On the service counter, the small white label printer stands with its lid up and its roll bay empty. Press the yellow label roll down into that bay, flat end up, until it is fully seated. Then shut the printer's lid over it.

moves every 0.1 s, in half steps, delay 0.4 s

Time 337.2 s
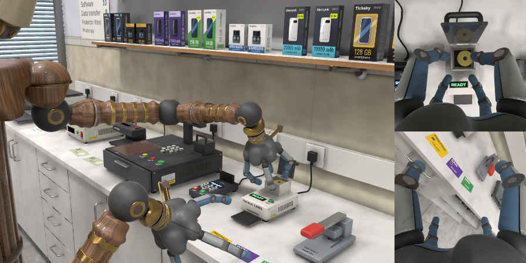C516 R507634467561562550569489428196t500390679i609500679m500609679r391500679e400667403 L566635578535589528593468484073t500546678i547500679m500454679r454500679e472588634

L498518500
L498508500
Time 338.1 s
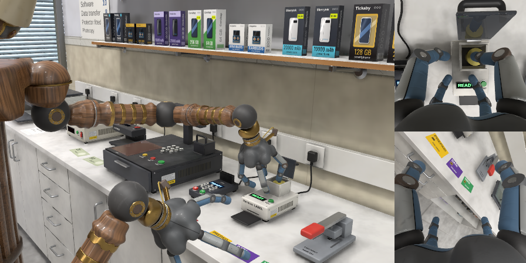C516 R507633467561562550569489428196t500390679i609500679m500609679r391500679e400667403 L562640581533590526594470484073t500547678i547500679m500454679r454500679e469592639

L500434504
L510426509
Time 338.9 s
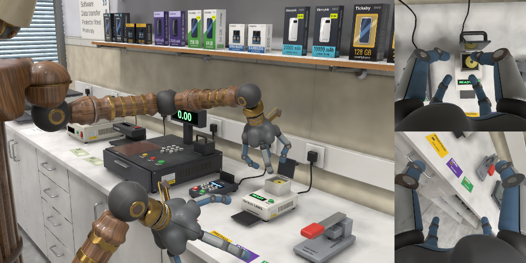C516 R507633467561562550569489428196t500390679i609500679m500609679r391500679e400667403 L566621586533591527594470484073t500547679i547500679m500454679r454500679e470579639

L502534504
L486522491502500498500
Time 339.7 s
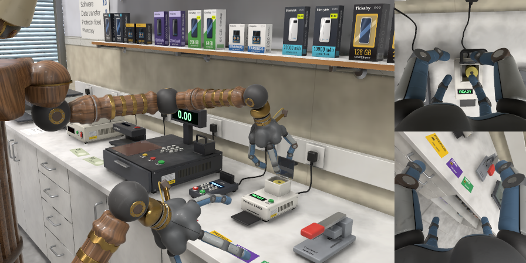C516 R507633467561562550569489428196t500390679i609500679m500609679r391500679e400667403 L571625589535589528593468484073t500547679i547500679m500454679r454500679e469578639

L465526472506500494500
L469530478504500496500
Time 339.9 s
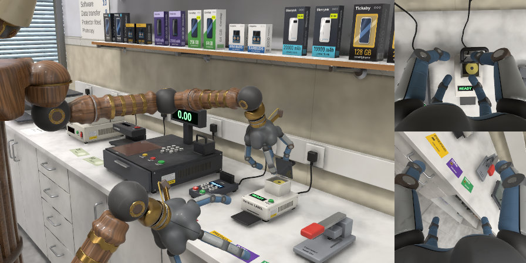C516 R507633467561562550569489428196t500390679i609500679m500609679r391500679e399667403 L568625587537588529593467484073t500547679i547500679m500454679r454500679e469578640

L473534481504500496500
L479534487504500496500
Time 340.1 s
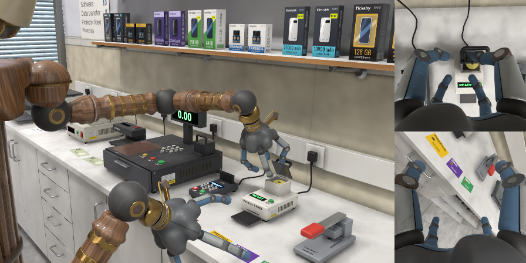C516 R507633467561562550569489428196t500390679i609500679m500609679r391500679e399667403 L564627584539587531592465483073t500547679i547500679m500454679r454500679e469579640

L486532491504500496500
L490530493
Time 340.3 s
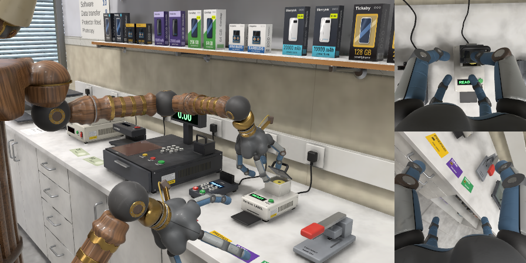C516 R507633467561562550569489428196t500390679i609500679m500609679r391500679e400667403 L559631580541585533591463482073t500547678i547500679m500454679r454500679e468581641

L494530494
L494528498
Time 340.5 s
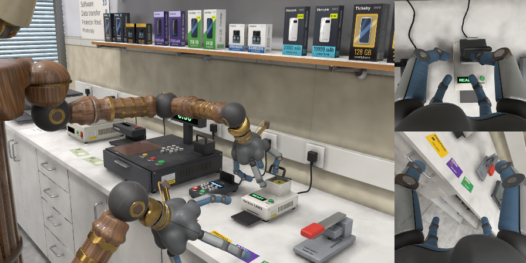C516 R507633467561562550569489428196t500390679i609500679m500609679r391500679e400667403 L558634579543584534590462482073t500547678i547500679m500454679r454500679e468582641

L496534498t500498501
L500530498
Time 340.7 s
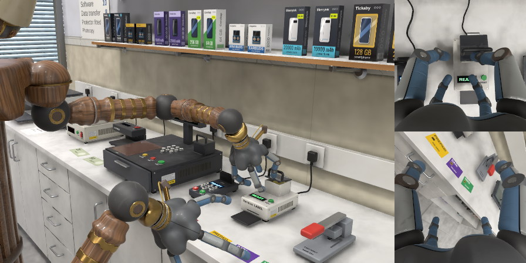C516 R507633467561562550569489428196t500390679i609500679m500609679r391500679e400667403 L557637578544583535590460481073t500547678i547500679m500454679r454500679e468584641

Lt500495501
Lt500494500
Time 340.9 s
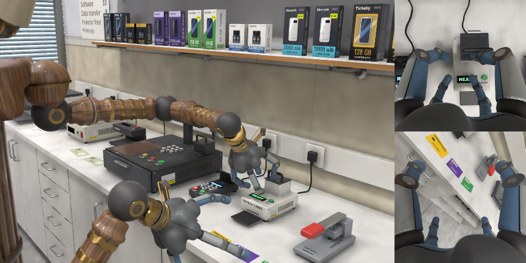C516 R506633467561562550569489428196t500390679i609500679m500609679r391500679e400667403 L556639578545582535589459482076t500549678i547500679m500454679r454500679e468586641

Lt500494500
L502524500t500494500
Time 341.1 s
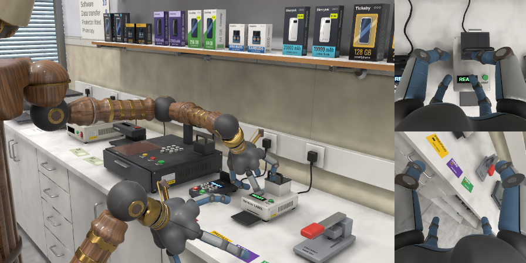C516 R506633467561562550569489428196t500390679i609500679m500609679r391500679e400667403 L556640578547581535588457482077t500550679i547500679m500454679r454500679e468587641

L500516500t500493500
L500504498e509502486
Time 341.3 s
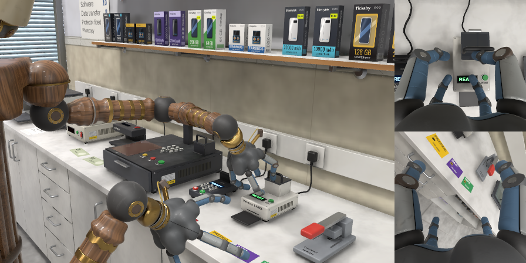C516 R506633467561562550569489428196t500390679i609500679m500609679r391500679e400667403 L556640578548580535588455482076t500550679i547500679m500454679r454500679e467587642

L496482494499502514500t500493499
L488456491499502514500t500496499i503500500m500497500r497500500
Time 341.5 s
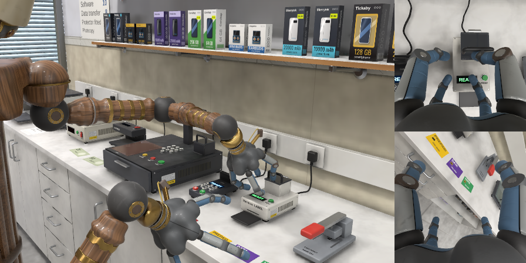C516 R506633467561562550569489428196t500390679i609500679m500609679r391500679e400667403 L556640578548580535588455482076t500549679i547500679m500454679r454500679e467587642

L473428487497502512500t500507499i508500500m500492500r491500500e508428496
R494496498 L459416484494500510500t500516500i513500500m500487500r486500500e502398498
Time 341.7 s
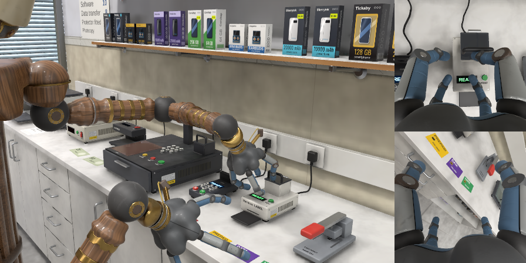C516 R507634467561562550569489428196t500390679i609500679m500609679r391500679e400667403 L556639578547581535588456482074t500548680i547500679m500454679r454500679e468587641

L447418485494500510500t500521500i517500500m500483500r483500500e492384502
L445424483494500508500t500519500i516500500m500483500r484500500e486400505
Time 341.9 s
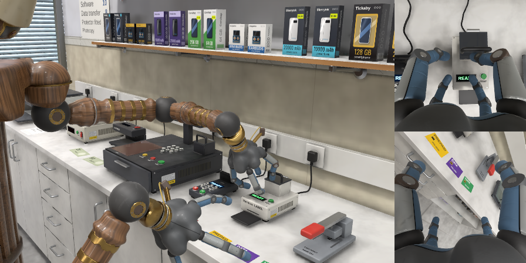C516 R507634467561562550569490428196t500390679i609500679m500609679r391500679e400667403 L555636577544583534590460482070t500543679i547500679m500453679r453500679e468585641

L449432484494500508500e488422499
L455446488i506500500m500494500e486428497
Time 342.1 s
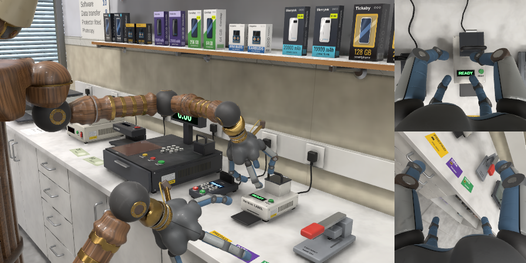C516 R507634467561562550569489428196t500390679i609500679m500609679r391500679e400667403 L551627575541585532591463482084t500551679i553500679m500447679r446500679e468574641

L468460494498500504500e488446499
R498498502 L480476495
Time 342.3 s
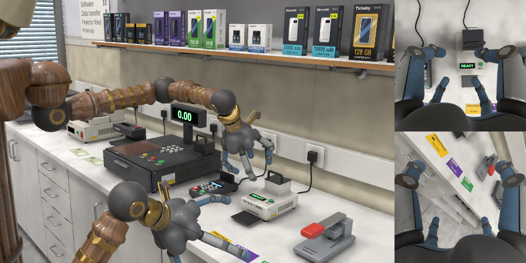C516 R506633467561562550569489428196t500390679i609500679m500609679r391500679e399667403 L545618573539587530592465483108t500564679i564500679m500436679r436500679e466562642

L490488498498500502500
L496496500
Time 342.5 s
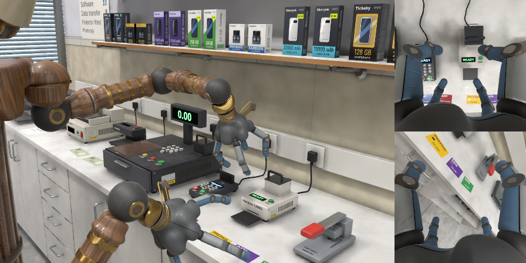C516 R507634467561562550569489428196t500390679i609500679m500609679r391500679e400667403 L540613571537588529593467483119t500570679i568500679m500431679r431500679e464554643

hold
hold
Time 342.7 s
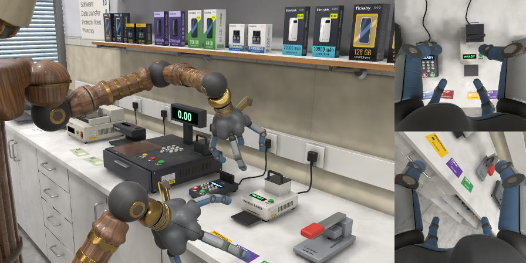C516 R507633467561562550569489428196t500390679i609500679m500609679r391500679e399667403 L538610571537589529593467483119t500570679i569500679m500431679r431500679e463550643

hold
hold
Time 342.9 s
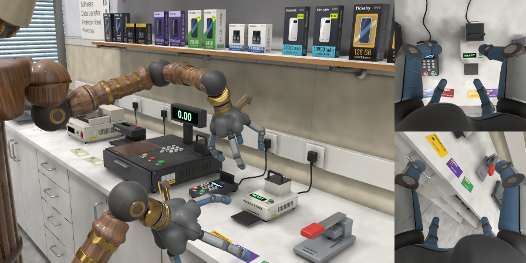C516 R507633467561562550569489428196t500390679i609500679m500609679r391500679e400667403 L538609571536589528593468483119t500570679i569500679m500431679r431500679e463550643

hold
hold
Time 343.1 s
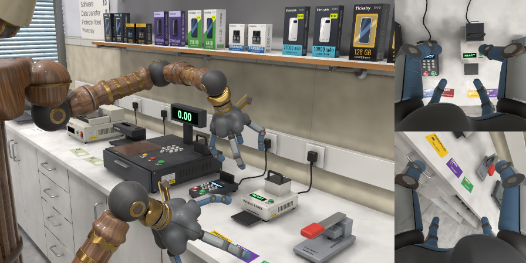C516 R507633467561562550569489428196t500390679i609500679m500609679r391500679e400667403 L538610571536589528593468483119t500570679i569500679m500431679r431500679e463550643

hold
hold
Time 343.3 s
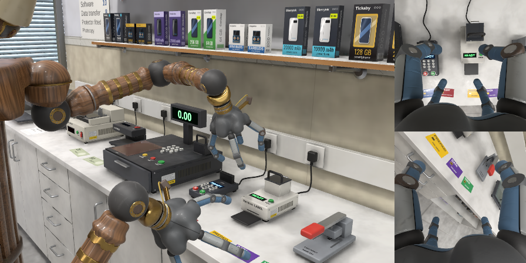C516 R507633467561562550569489428196t500390679i609500679m500609679r391500679e400667403 L538610571536589528593468483119t500570679i569500679m500431679r431500679e463550643

hold
hold
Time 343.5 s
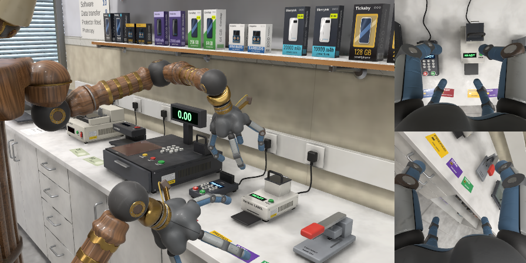C516 R507633467561562550569489428196t500390679i609500679m500609679r391500679e400667403 L538610571536589528593468483119t500570679i569500679m500431679r431500679e463550643

hold
hold
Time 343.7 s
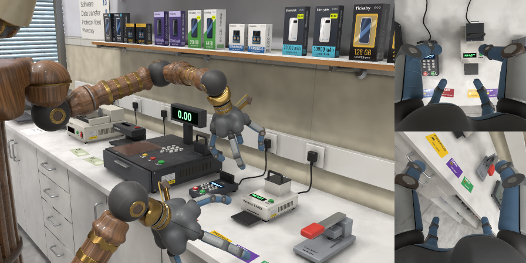C516 R507633467561562550569489428196t500390679i609500679m500609679r391500679e400667403 L538610571536589528593468483119t500570679i569500679m500431679r431500679e463550643

done
